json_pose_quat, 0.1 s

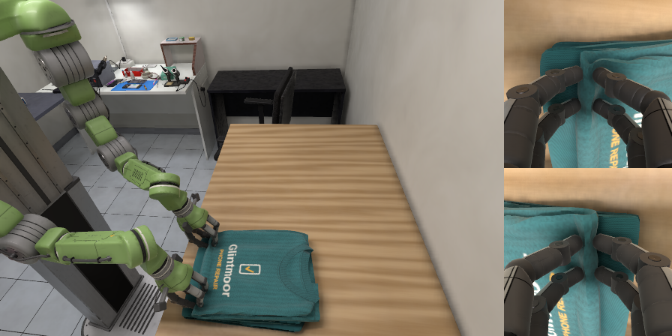R 550 -136 60, 35 7 -93, -91 -19 -36, 8, tips 18 -12 147, 18 13 148, -18 14 148, -18 -12 148. L 511 49 59, 35 7 -93, 92 19 36, 7, tips 18 11 147, 18 -12 148, -18 -14 148, -18 12 148. Base. Camera 846 -420 809, -26 72 -64, 96 28 -7
{"right": {"position": [0.550, -0.136, 0.060], "rotation": [0.143, -0.762, 0.620, -0.116], "gripper": 0.008, "thumb": [0.018, -0.012, 0.147], "index": [0.018, 0.013, 0.148], "middle": [-0.018, 0.014, 0.148], "ring": [-0.018, -0.012, 0.148]}, "left": {"position": [0.511, 0.049, 0.059], "rotation": [0.114, 0.623, 0.761, 0.140], "gripper": 0.007, "thumb": [0.018, 0.011, 0.147], "index": [0.018, -0.012, 0.148], "middle": [-0.018, -0.014, 0.148], "ring": [-0.018, 0.012, 0.148]}, "base": [0.000, 0.000, 0.000]}

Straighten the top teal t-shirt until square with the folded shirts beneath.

{"right": {"position": [0.553, -0.136, 0.059], "rotation": [0.143, -0.762, 0.621, -0.115], "gripper": 0.000, "thumb": [0.018, -0.006, 0.147], "index": [0.018, 0.006, 0.147], "middle": [-0.018, 0.009, 0.147], "ring": [-0.018, -0.004, 0.147]}, "left": {"position": [0.514, 0.050, 0.057], "rotation": [0.112, 0.622, 0.762, 0.140], "gripper": 0.000, "thumb": [0.018, 0.007, 0.146], "index": [0.018, -0.007, 0.147], "middle": [-0.018, -0.010, 0.146], "ring": [-0.018, 0.008, 0.146]}}
